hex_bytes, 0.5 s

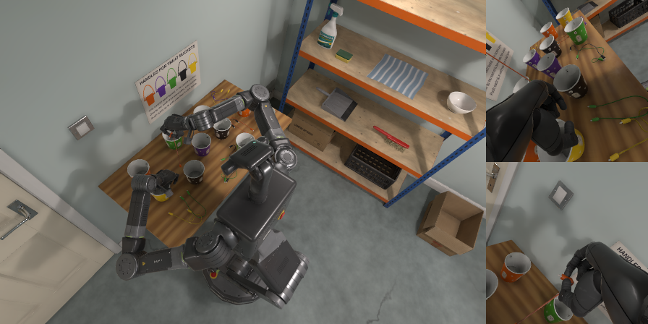R -258 1001 735, -29 95 9, -91 -31 28, 0, tips 17 36 106, 19 54 108, 6 45 63, -10 43 56, -22 42 51. L -253 1178 567, 5 100 -2, -46 0 -89, 11, tips 17 -28 107, 17 -66 108, 6 -43 74, -10 -40 66, -21 -39 60. Base. Camera 2143, 6 85 52, 100 -7 0

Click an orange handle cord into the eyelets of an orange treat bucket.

8027F2847800800800FF7800800800800800800800800800800800800800800800800800800800800800E1C800800800800800800800800800800800800800800800800800800
